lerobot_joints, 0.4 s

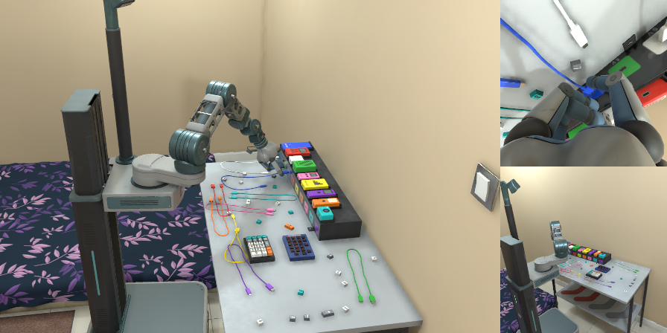R joints 24 -85 55 88 27 15 41, 587 309 41, 53 6 -85, 84 12 53, 0, tips 0 21 128, 20 0 157, 0 -19 96, -20 0 157. Torso joints 591. Base. Camera 322 -1707 1115, 6 89 -46, 100 -6 2
{"j1.pos": 24.2, "j2.pos": -85.5, "j3.pos": 55.0, "j4.pos": 88.2, "j5.pos": 26.9, "j6.pos": 15.1, "j7.pos": 41.2, "grip.pos": 0, "thumb_x.pos": 0.0, "thumb_y.pos": 21.1, "thumb_z.pos": 128.4, "index_x.pos": 19.7, "index_y.pos": 0.0, "index_z.pos": 157.4, "middle_x.pos": 0.0, "middle_y.pos": -18.8, "middle_z.pos": 95.8, "ring_x.pos": -19.8, "ring_y.pos": 0.0, "ring_z.pos": 157.4, "t1.pos": 590.6, "forward.pos": 0.0, "left.pos": 0.0, "turn_left.pos": 0.0}

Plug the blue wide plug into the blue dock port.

{"j1.pos": 24.7, "j2.pos": -86.2, "j3.pos": 55.0, "j4.pos": 88.9, "j5.pos": 26.6, "j6.pos": 14.4, "j7.pos": 42.5, "grip.pos": 0, "thumb_x.pos": 0.0, "thumb_y.pos": 27.4, "thumb_z.pos": 121.6, "index_x.pos": 19.8, "index_y.pos": 0.0, "index_z.pos": 157.4, "middle_x.pos": 0.0, "middle_y.pos": -23.3, "middle_z.pos": 98.0, "ring_x.pos": -19.9, "ring_y.pos": 0.0, "ring_z.pos": 157.4, "t1.pos": 590.6, "forward.pos": 0.0, "left.pos": 0.0, "turn_left.pos": 0.0}
